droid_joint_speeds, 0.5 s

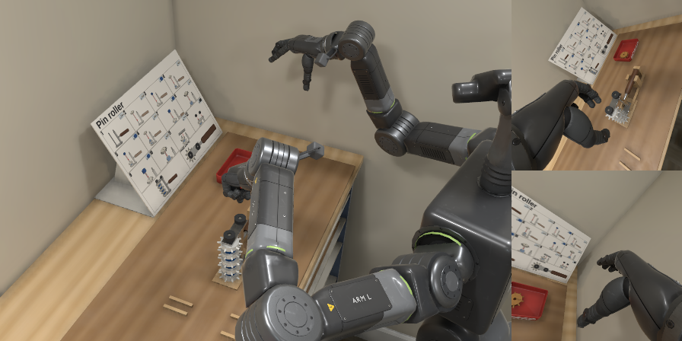R joints 67 13 -17 100 14 -102 19, 597 -182 331, 38 -1 -92, 92 0 38, 96, tips 15 -12 123, 21 106 124, 4 106 125, -13 107 122, -28 104 102. L joints 142 67 -115 124 97 -67 35, 392 232 281, 0 1 -100, -92 38 1, 51, tips 15 -14 124, 24 -80 125, 6 -80 126, -10 -41 66, -21 -39 59. Torso joints 318. Base. Camera -148 914 1100, 47 -61 -64, -78 -62 1

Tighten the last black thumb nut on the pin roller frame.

done
